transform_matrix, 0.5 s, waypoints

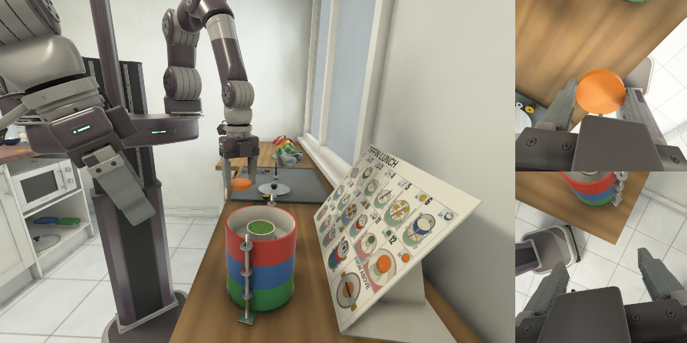R 536 -71 1119, 3 36 -93, 100 -9 0, 94. L 379 206 1036, 0 1 -100, -21 -98 -1, 61. Base. Camera 872 -117 1250, -75 59 -30, 61 79 1
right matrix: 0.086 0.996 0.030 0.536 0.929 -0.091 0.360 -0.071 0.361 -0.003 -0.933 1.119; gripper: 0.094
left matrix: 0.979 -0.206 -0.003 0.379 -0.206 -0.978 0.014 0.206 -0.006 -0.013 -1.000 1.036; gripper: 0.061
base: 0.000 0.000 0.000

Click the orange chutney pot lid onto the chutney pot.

right matrix: 0.086 0.996 0.029 0.536 0.928 -0.091 0.360 -0.071 0.362 -0.004 -0.932 1.119
left matrix: 0.979 -0.205 0.000 0.528 -0.205 -0.979 0.006 0.141 -0.002 -0.006 -1.000 1.053; gripper: 0.053
